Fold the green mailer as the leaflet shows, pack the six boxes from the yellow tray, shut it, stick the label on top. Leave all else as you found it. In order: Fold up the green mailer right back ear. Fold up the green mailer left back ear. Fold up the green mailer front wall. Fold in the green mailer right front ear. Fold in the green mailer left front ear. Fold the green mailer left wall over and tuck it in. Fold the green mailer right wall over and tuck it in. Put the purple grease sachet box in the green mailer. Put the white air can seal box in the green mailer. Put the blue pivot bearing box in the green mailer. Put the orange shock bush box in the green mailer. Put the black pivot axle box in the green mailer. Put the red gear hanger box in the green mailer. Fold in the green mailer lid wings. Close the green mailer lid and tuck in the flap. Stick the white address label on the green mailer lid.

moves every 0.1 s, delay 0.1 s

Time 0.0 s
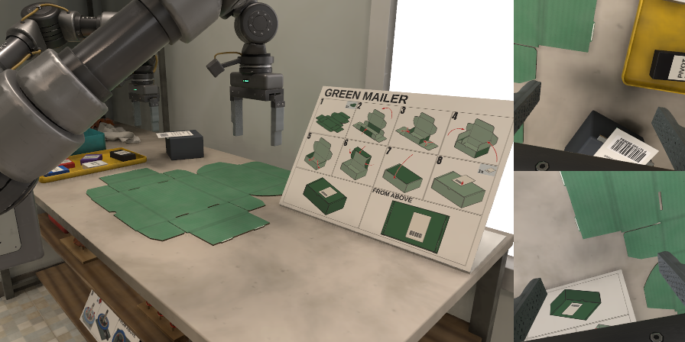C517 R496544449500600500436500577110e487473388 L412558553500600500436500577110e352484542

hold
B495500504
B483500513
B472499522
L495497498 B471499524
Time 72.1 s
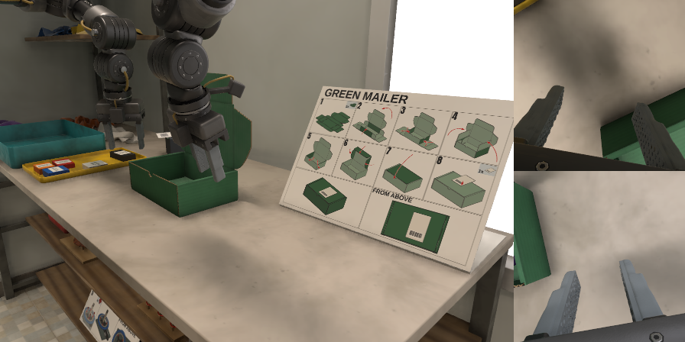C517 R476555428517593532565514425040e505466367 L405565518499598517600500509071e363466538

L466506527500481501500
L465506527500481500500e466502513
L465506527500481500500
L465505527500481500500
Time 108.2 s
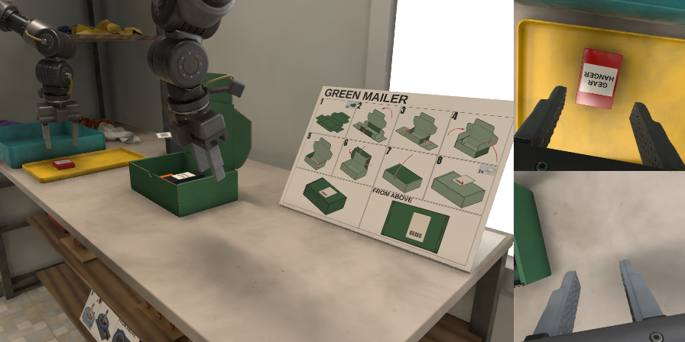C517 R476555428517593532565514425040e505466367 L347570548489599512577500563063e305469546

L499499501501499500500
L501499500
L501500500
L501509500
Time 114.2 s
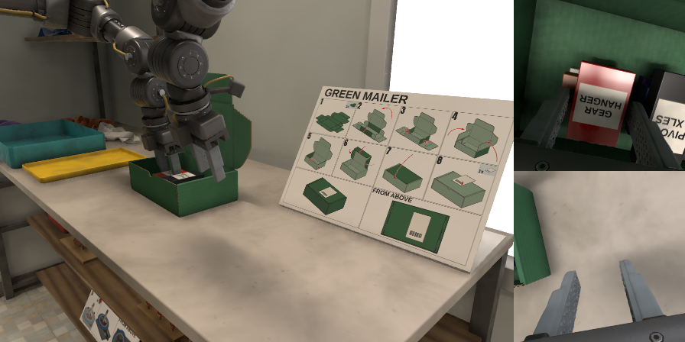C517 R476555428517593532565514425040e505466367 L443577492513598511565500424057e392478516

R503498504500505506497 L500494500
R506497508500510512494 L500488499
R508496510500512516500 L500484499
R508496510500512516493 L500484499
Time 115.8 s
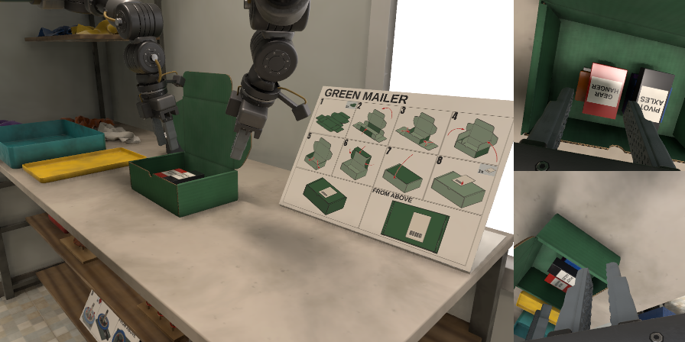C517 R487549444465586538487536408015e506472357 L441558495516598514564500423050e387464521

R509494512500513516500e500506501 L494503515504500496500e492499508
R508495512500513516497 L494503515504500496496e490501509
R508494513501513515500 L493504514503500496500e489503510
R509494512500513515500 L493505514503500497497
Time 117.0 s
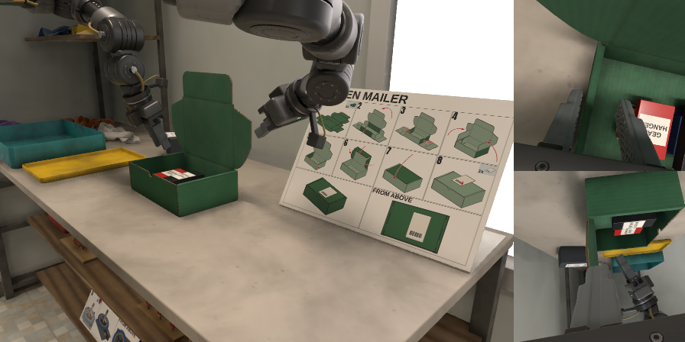C517 R499542458445554564427507432000e504485359 L434562512531591526564500424034e375467531

hold
R499500500500500500500
hold
hold
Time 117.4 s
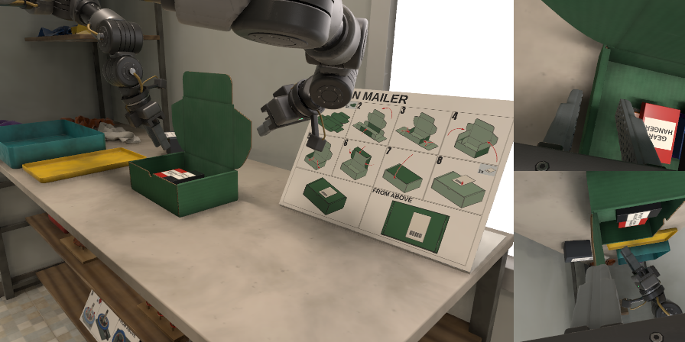C517 R499541459445553565426506433000e504486359 L434563513531591526565500424034e375467531

R504503515499502503500 L502516504500500500497
R508506528498504507500 L503532507
R506506526 L503538508
R501503515499502502500 L503532508500500499469
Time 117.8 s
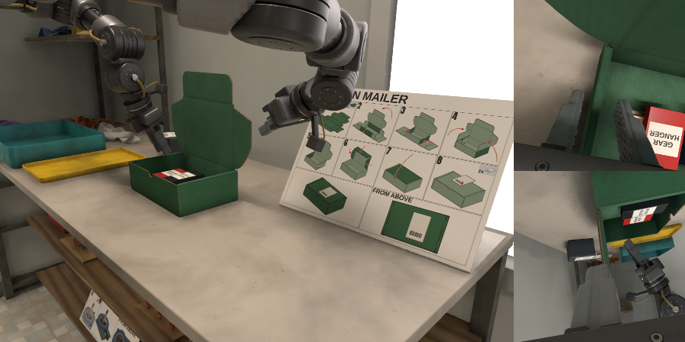C517 R501543466444551566424500435000e504488368 L435572515531591526565500424031e375475531

R490500513 L501522503
R480498517501501500516 L500512499
R474498516 L499507499
R475501509500500500539 Le501502499
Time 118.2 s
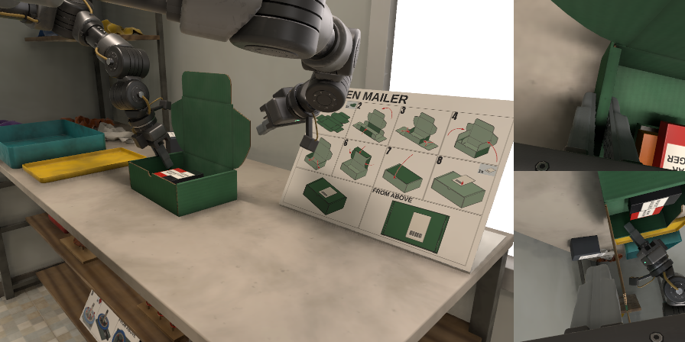C517 R496543471445550566423500436000e503490370 L435577516531591527565500424009e375479531

R476501503
R477500502500500500539
R474500508
R471500517
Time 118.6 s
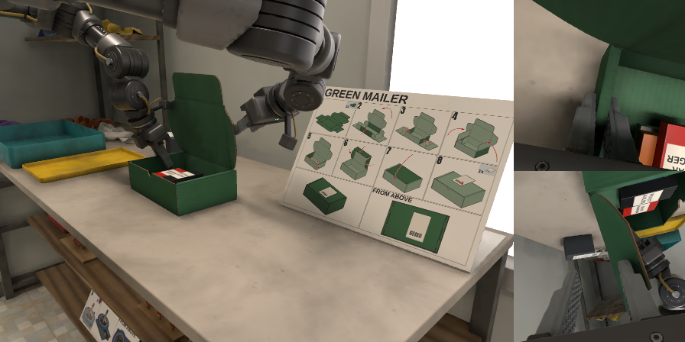C517 R487543473445551566423500436052e503492368 L436577516532591527564500423009e375478531

R471500525500500501491e497503516
R476500528500500501468e496503521
R484500524500499500500
R492500519500498500460
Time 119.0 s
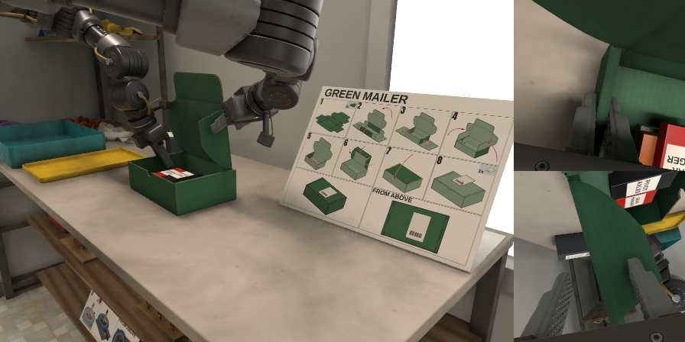C517 R476543483444550566424500435040e501494375 L436577516532591527564500424009e375478531

R500500512500498500460
R503500507500498500500 L498507499499500501500
hold
R501500502
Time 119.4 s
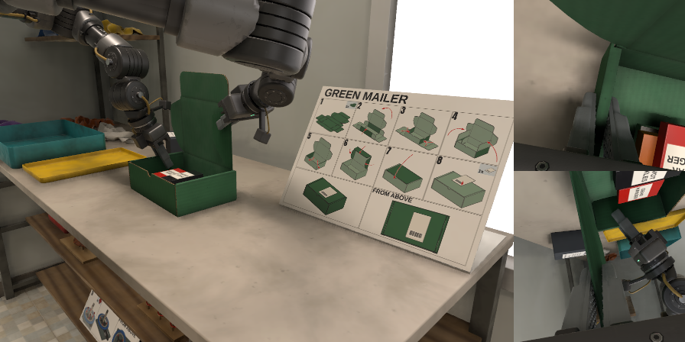C517 R476543485443550565425500433006e501493379 L436577516532591527564500424009e375478531

hold
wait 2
L498507499499500501525
hold
hold
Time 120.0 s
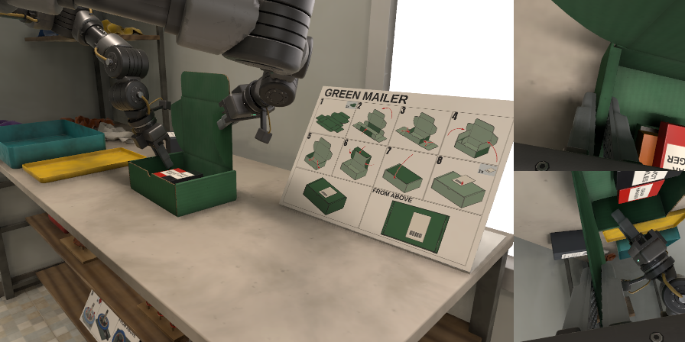C517 R476543486442550564426500433006e501493380 L435578516532591526564500423019e375479531

hold
hold
hold
L500496500
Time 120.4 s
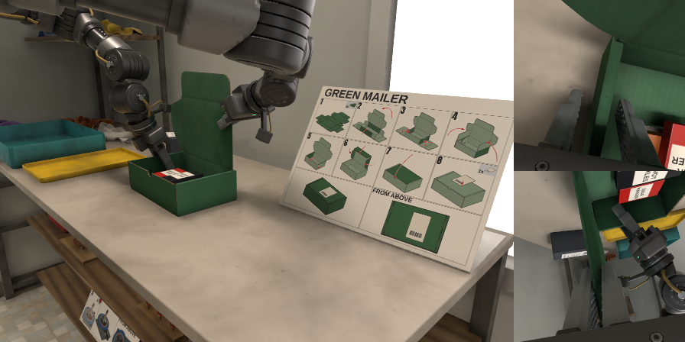C517 R476543486442550564426500433006e501493380 L435579516531591526564500423034e375479531

L498479499496497500500
L496461498492494500500
L495454499490492499500
L494460501488490499495e481472511
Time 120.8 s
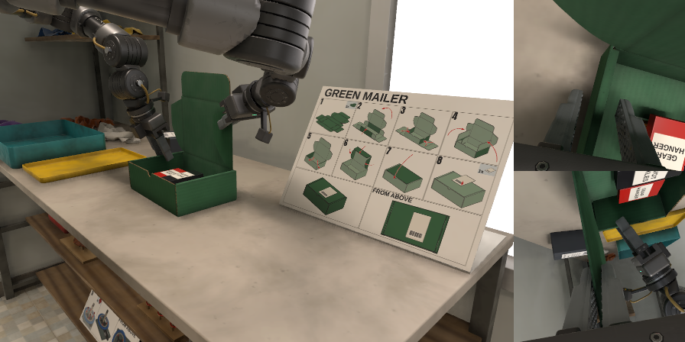C517 R476543486442550564426500433006e501493380 L434567515530593520569493428034e371471534

L494473505486489498500
L493485508484489498491
L492492511483488498500
L492494511483488497496
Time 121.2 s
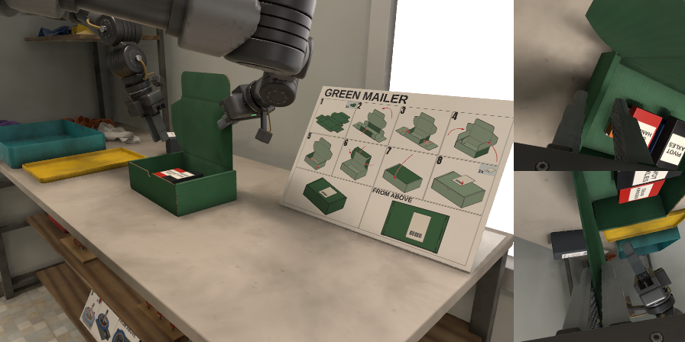C517 R476543486442550564425500433006e501493379 L431559518530595506579478443025e360467539

L493493511483488497500
L493493511484488497496
L493492511484488497500
L493493511484488497496
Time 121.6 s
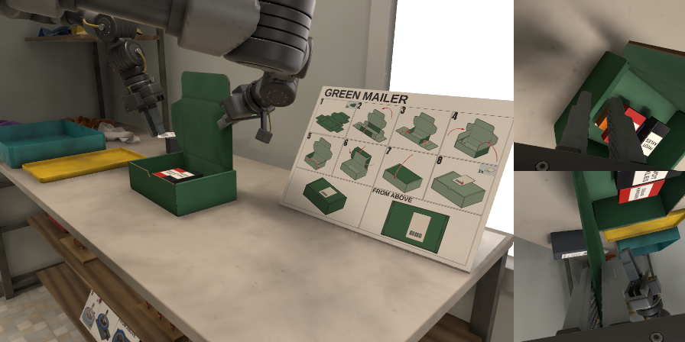C517 R476543486442550564426500433006e501493379 L428555523535593488587463467013e348470544

L493492511483489497500
L493492512483488498496
L493492512483488498500
L495492511484488497500
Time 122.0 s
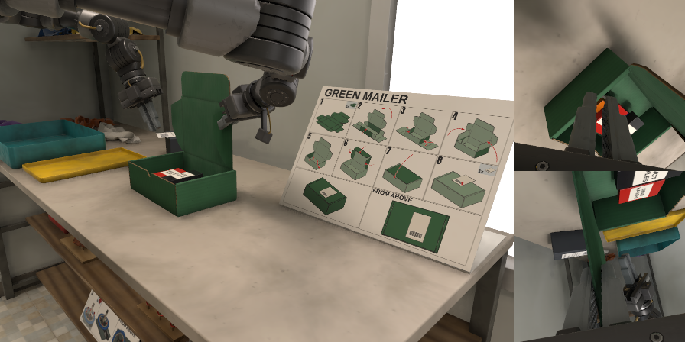C517 R476543486442550564426500433006e501493379 L426552528541587473589455491008e338473546

L495493511484488497500
L496492512484488497492
L498492512484488497500e485507502
L500492511483489498500
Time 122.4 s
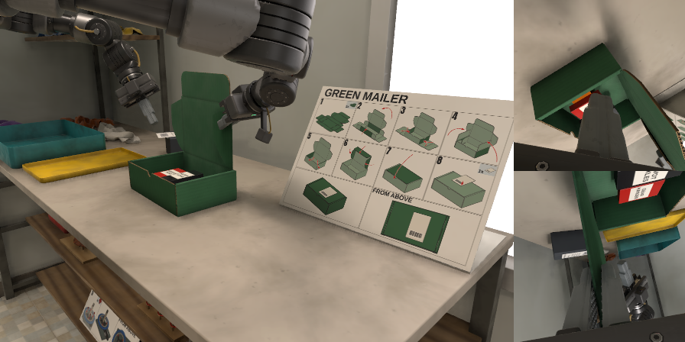C517 R476543486442550564425500433006e501493379 L425549533550578462586453517000e331477547

L502493510483489500500
L504495510483490502500
L507495510483491504500
L510495509482492505500
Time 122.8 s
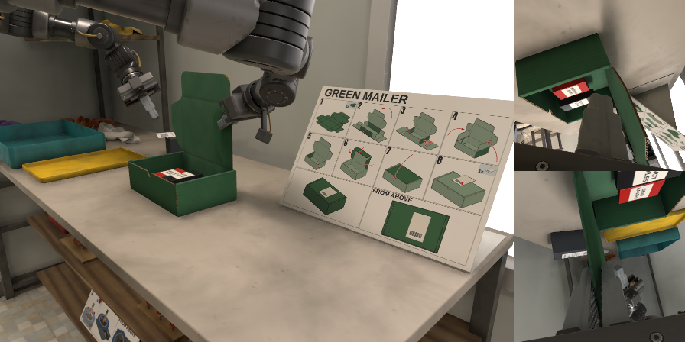C517 R476543486442550564425500433006e501493379 L427546537553569451584463539000e331479547

L512495509482492506500
L513496509482492506500
L514495509482492506500
L515495508482492505500
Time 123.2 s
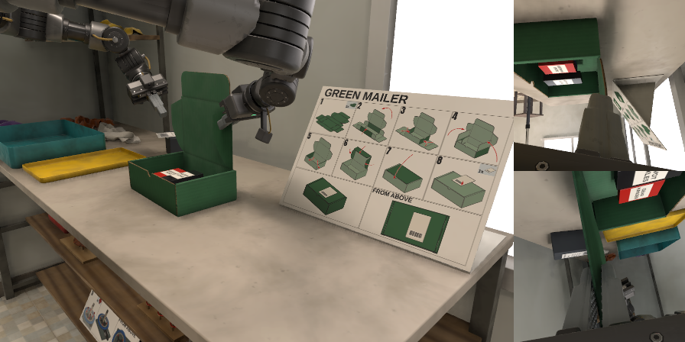C517 R476543486442550564425500433006e501493379 L431545540553561441582480554000e341482545

L515495507482492505500
L515496504483493505500
L518497494489495504500
L520499483494497502515
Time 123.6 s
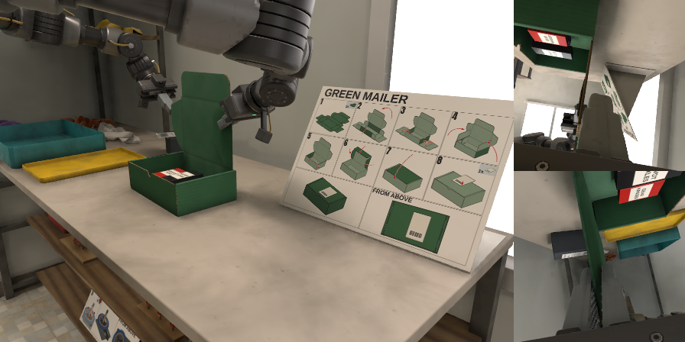C517 R476543486442550564425500433006e501493379 L439543540555551434577499564000e353484541

L515500477
L506500475500500500538
L499500476
L497500475500500500536
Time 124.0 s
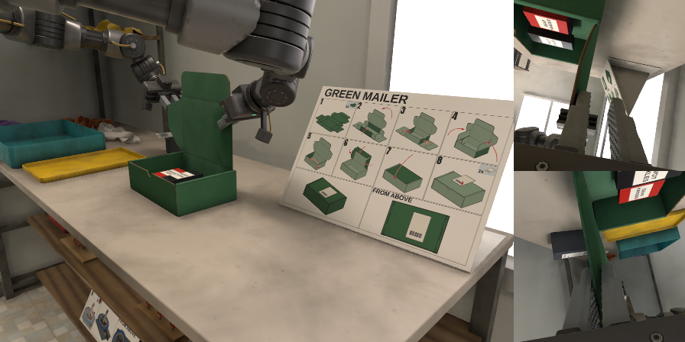C517 R476543486442550564426500433006e501493380 L441543532556551434576500565033e349488542

L503499471
L510499469
L518499469500500500491
L522500472500500500469
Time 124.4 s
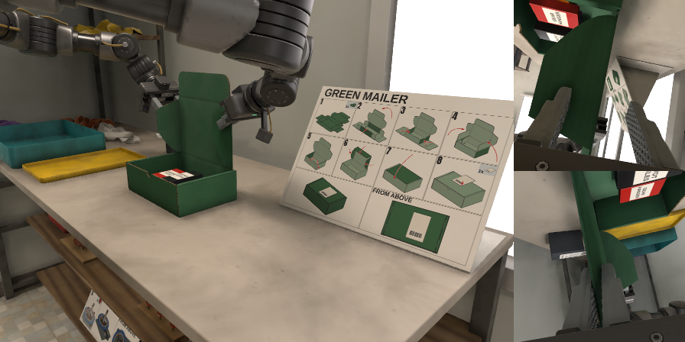C517 R476543486442550564426500432007e501493380 L445543519556551434576500565054e347492542

L521500479499501499500
L516500489499501499460
L511500498500502500464
L506500502500502500500
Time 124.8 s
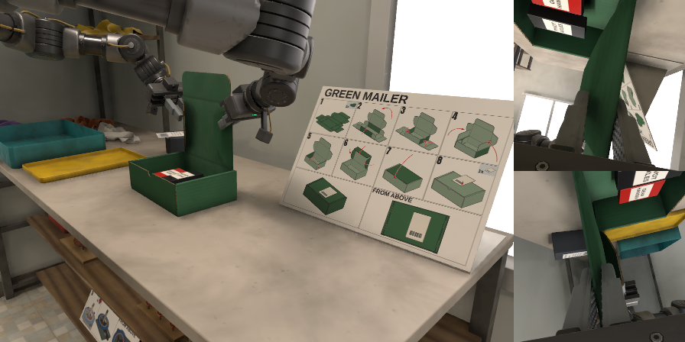C517 R476543486442551564426500433006e501493379 L451543515555550433577500563008e353493540

L503500500500502500500
L502500500
hold
hold
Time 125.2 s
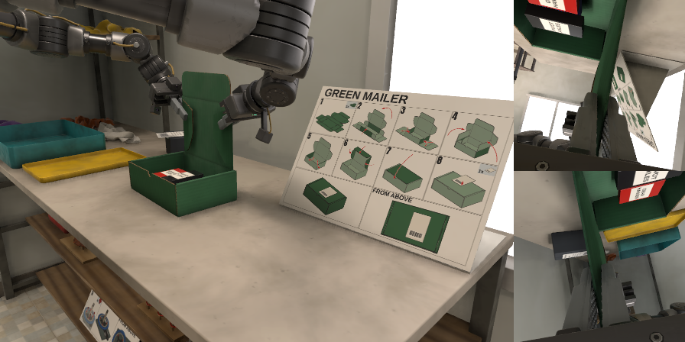C517 R477543486443551564425500434006e501493379 L452543516553550432579500562007e355492539

L499500499500499500517
L496499500500498500534
L490495505500497500500
L483490513500497500537
L475484520501498500500
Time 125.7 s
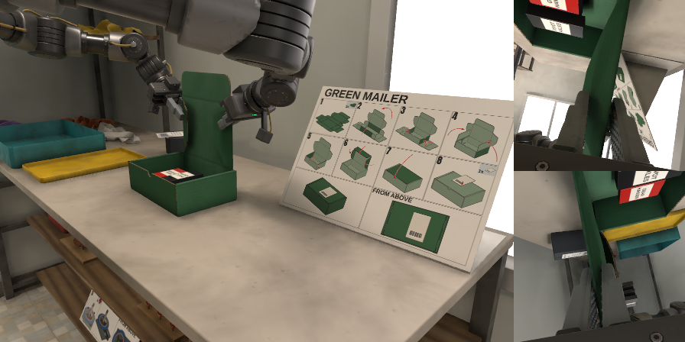C517 R477543486442550564425500433006e501493379 L449542517555550433577500564035e350492541

R498500500501500499500 L470481522502499501511
R493501496505500494500 L467481511508497503500e461483512
R489502491510500488500 L465484496514494505503e454484512
R486504487513500485500 L465486486517492507500e454484508
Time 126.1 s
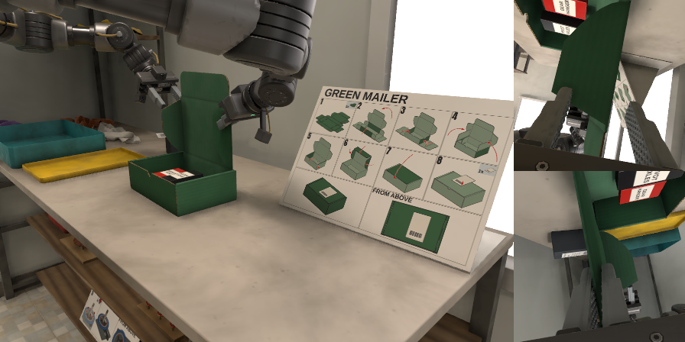C517 R475543485445550567426507433006e501494375 L438535523556556440574497567056e335486546

R486505486513500484500 L467487485518492507500
R487507488513500485500 L477490487519495506500
R487508489513500485500 L487493488519497506500
R488510489513500485500 L495495489519500506500
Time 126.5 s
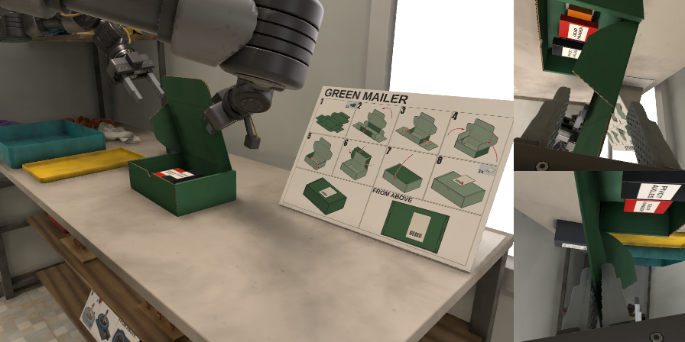C517 R469545480458547577431539439006e501499364 L425530517555576465568483571056e326479547

R488511489513500485500 L500495490520501506500
R489513489513500484500 L503496491520501506500
R489514490513500484500 L507498489519501505500
R490515491513500484500 L514499481515501504500
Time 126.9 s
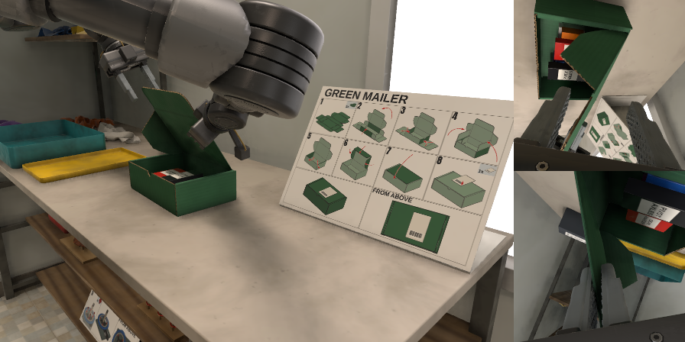C517 R464548476467541585441561447006e499506356 L425529513550585484570471565056e337472547

R491515492512500486500e492517487 L522500471510501503500e550479488
R495511495508500491500e495510492 L529501461505500502500e554478484
Re498504497 L533503456e555485480
L533506454
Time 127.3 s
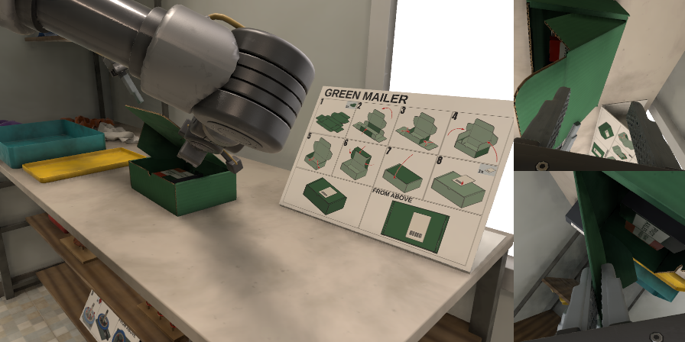C517 R461552473473534590453577457006e496511352 L436529498547588495572466561056e358465540

R501502500 L531508455
L526512455
L520514458
L507517470
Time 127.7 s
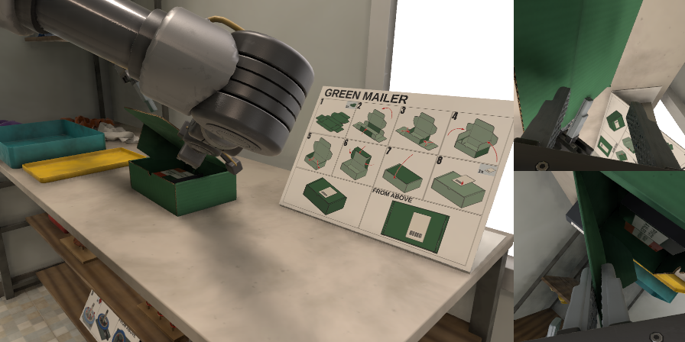C517 R461552473473534590453577457006e496511352 L446533482546589495572466561056e377467530

R501502499500500499500 L497520484
R500502500 L493524494500501500503
R500500502501501500500 L496527498500501500503
R500498502502500501500 L500527502500500500503
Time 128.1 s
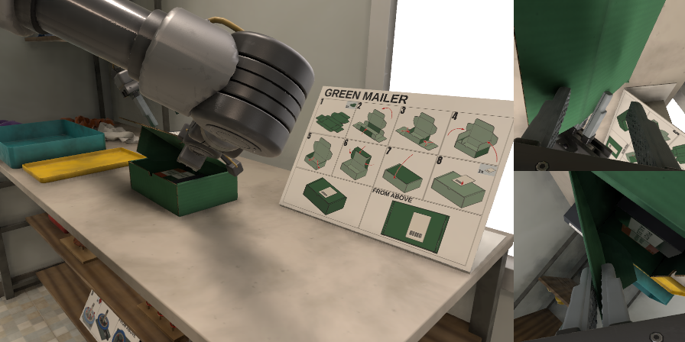C517 R461554473473535590455578456007e496511352 L446540475546588495572466560058e379473528

R500498501502500501500 L503525504e498518500
R498499500503501499500 L504522506e497515501
R497500499504501498500 L505522507e497515501
R496501498505500497500 L506521507e497516501
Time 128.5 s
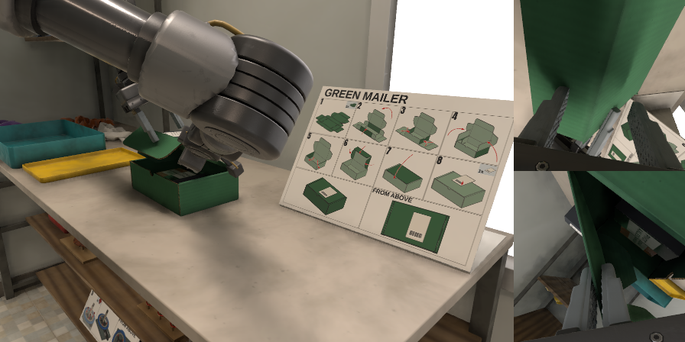C517 R461555473475533591458581459007e495513351 L447549476546589494572466561059e379478528

R496502498505500497500 L506519507e496520501
R495505497505499496500 L505517506501500499497e496520500
R494508496506499494500 L504514505
R494508496506499493500 L501513503
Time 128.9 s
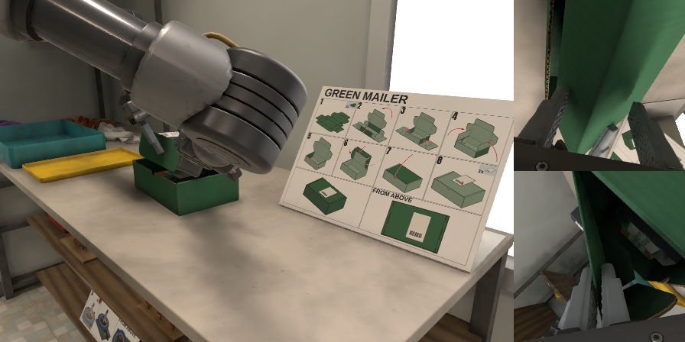C517 R460556472478528594464587466006e493516350 L449555478546589494572466560057e378485528

R494509496506499493500 L499513501
R495509496506499493500 L497512500
R495509496506499494500 L496512499
R496508497505499495500 L495510498
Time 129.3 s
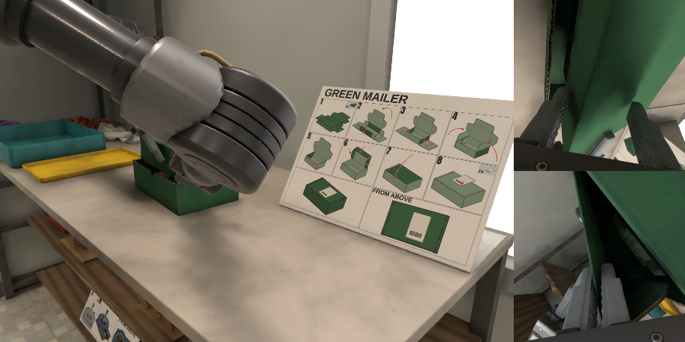C517 R459559471480522595472592473006e490521349 L448560477546589494572466560057e377489528

R496507497504499496500 L495508497
R497505498502499497500 L497505498
hold
hold
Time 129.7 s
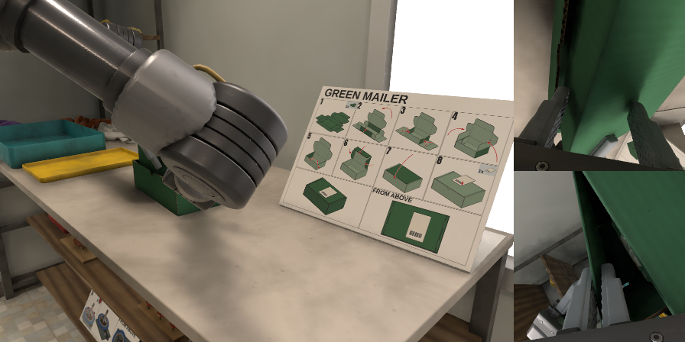C517 R458561471481518596477595477006e489523348 L447562476547588495572465560058e377491527

L499501500
R499501499
R499500500499501500517 L497501499499501501510
R499497500499503501500 L495501498499502501500
R501495494500504501519 L494501497500503500521
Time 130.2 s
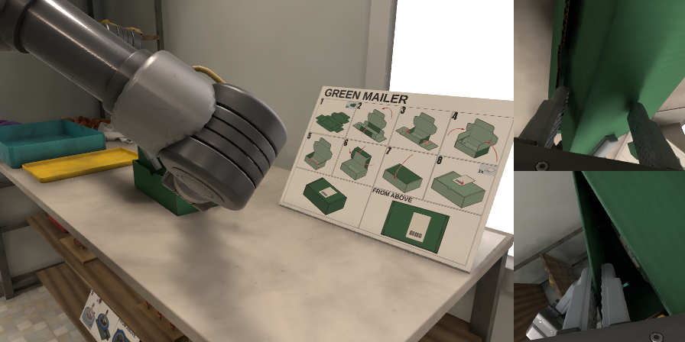C517 R458561471482519597477595477006e489523348 L446562476547588494573465560059e376491528

R504493483 L493502496500503500500
R506493470 L495502498500502500500
R509493461 L497501499500501501500
R511493462499501501500 L497506498
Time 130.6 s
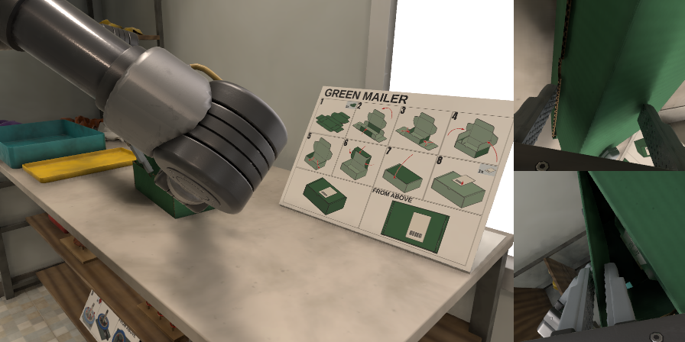C517 R460558460485519597476594478025e489520338 L444563475547588493574465557080e375491528

R512491470496502504500 L495516497
R512490480492503507500 L494523497
R512490489488505511500 L496522498
R511490495486506513500e512475497 L497516499
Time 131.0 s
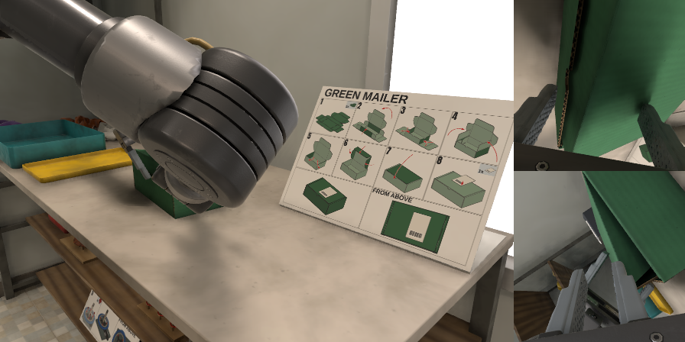C517 R465555451487527595466589470025e491511329 L443569474546588493575465557080e374497528

R511490497486506513500
R511490497486505513500
R512489497486505513500
R512489498486506513503
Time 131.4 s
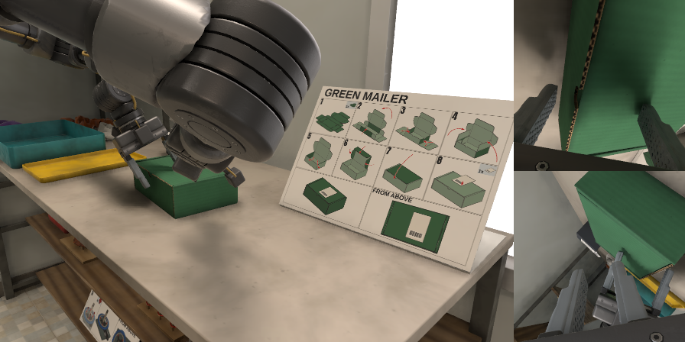C517 R469550450488543590448574458025e496502329 L443571474546588493575466557080e373498527

R511489498485506513500
R510489497485506514500
R510488497485506514500
R509491498488504511500
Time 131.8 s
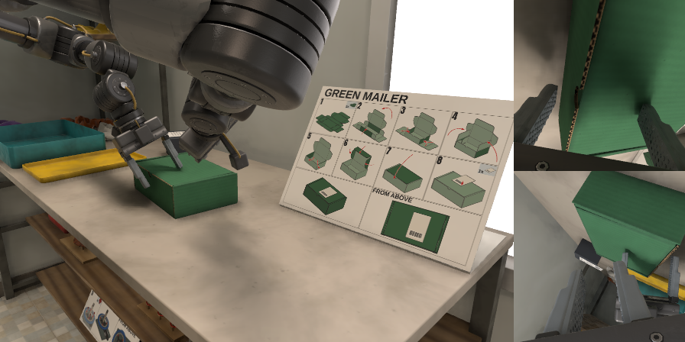C517 R473547449486555582433556451028e499493332 L442571474546588493575466557080e373498527

hold
R501499500
hold
hold
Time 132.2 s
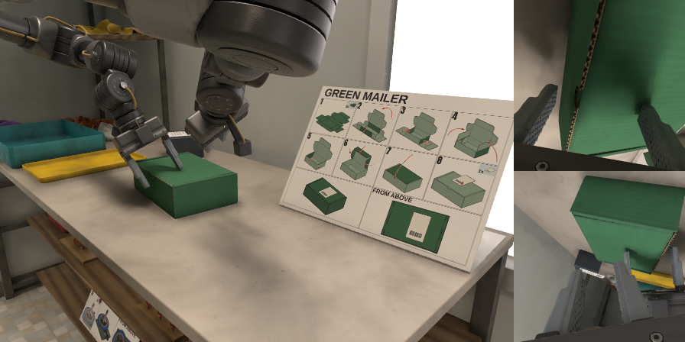C517 R475545448484561578428547448028e500490334 L442571474546588493575466557080e373498527

hold
hold
R500500501
hold
R500500501
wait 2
R500500500500501500500 L501500500
R502500500 L503500501 B498500502
R504500501 L506500502500501500500 B495500505
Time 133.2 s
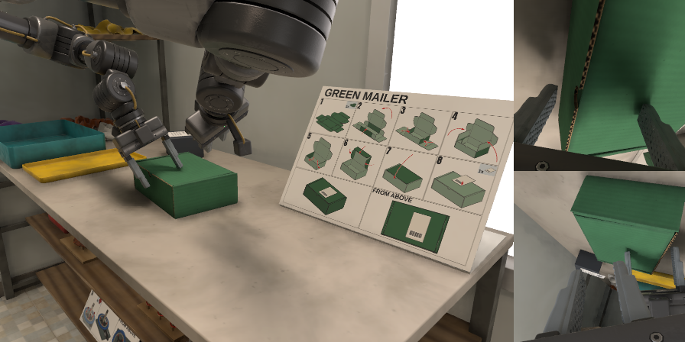C517 R475545448484561578428547449028e500491334 L443572474546588493575466557080e373498527

R506499502 L507500503 B493500508
R507499504500501500500 L508500504 B491500511
R510499505 L510500505500501500500 B489500513
R512500504500501500500 L513500505 B488500515
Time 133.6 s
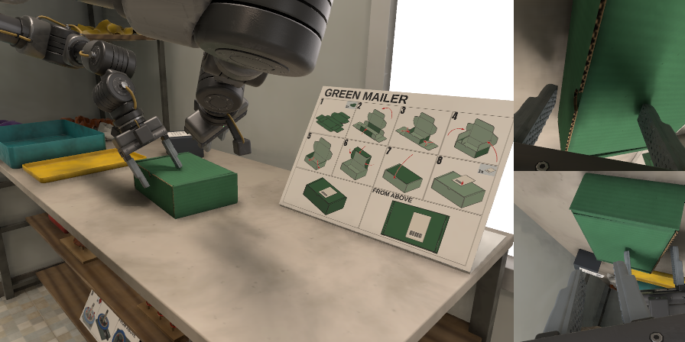C517 R474545451483561578429547448028e499490336 L441572475546588493574466558080e368498524

R514499502500502500500 L515500505500502500500 B486500516
R516500501500503500500e501495498 L518500504500503500500e508495496 B485500516
R517499499500503500500 L519500503500503500500e511495494 B485500517
R517500499500503500500 L519500503500502500500e511495494 B485500517
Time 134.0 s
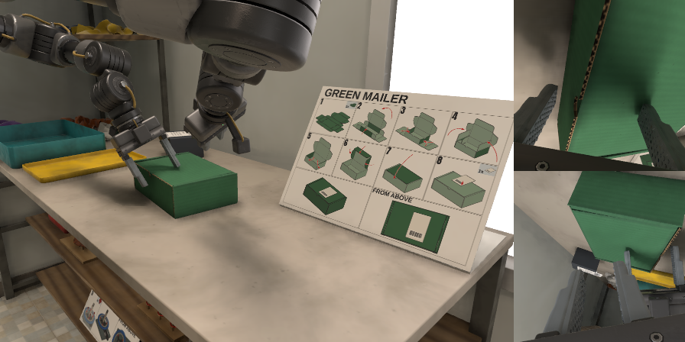C517 R473545452482561577429547447028e497489338 L440572476546588494573466559080e361496519

R518500499500503500500 L520500502500503500500 B484500517
R518500499500503500500 L520500502500503500500 B485500517
R517500498500503500500 L519500501500503500500 B486500517
R515500497500503500500 L518500501500502500500 B487500515
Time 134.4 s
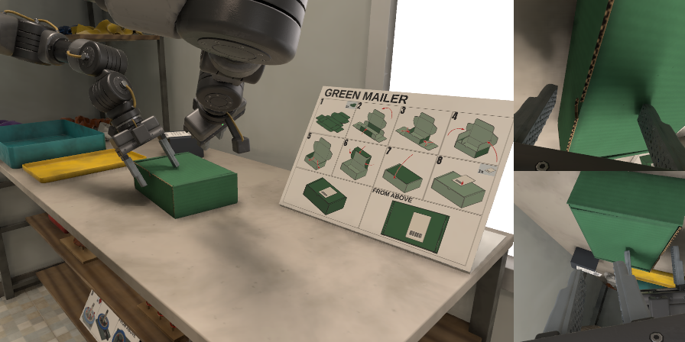C517 R473545452481561577430547446028e495488338 L440572477546588494573466559080e356495511

R515500496500503499500 L517500500500503500500 B489500513
R513500495500503500500 L515500499 B491500510
R511500495500503500500 L514500497500502500500 B492500507
R509501494 L512500496500502500500 B494500505
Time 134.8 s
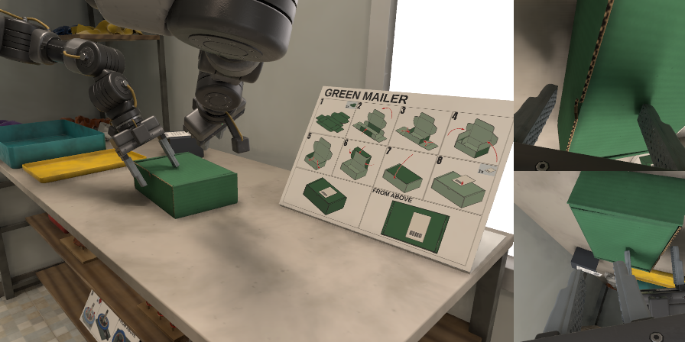C517 R473545451483561578429547447028e493488337 L441572476546589494574466559080e354495505

R507500493500502500500 L508499495500502500500
R505500494 L506500496500502500500
R504500495500501500500 L505501497
R502500496500501500500 L503501497
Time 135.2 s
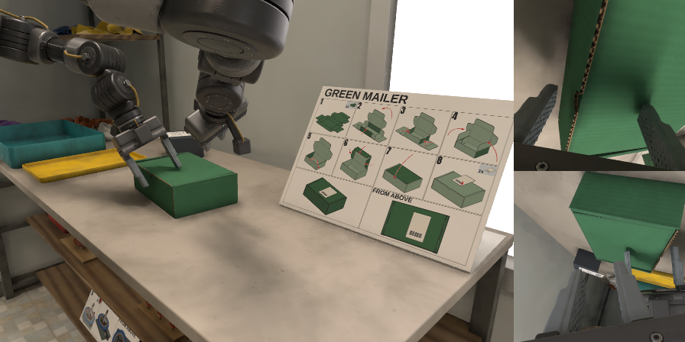C517 R475545449483561578428547448028e493487335 L442572475546589493575466557080e355495503

L501499497
hold
R500500500
R500500501
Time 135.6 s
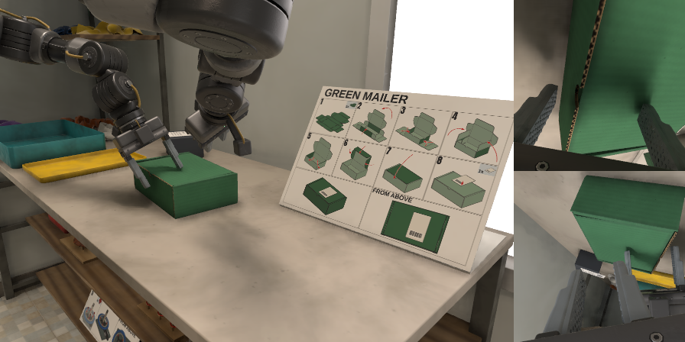C517 R475545448484561578428547449028e492487334 L443571473546589493575466557080e356495502

R499500502 L499500502
hold
hold
hold
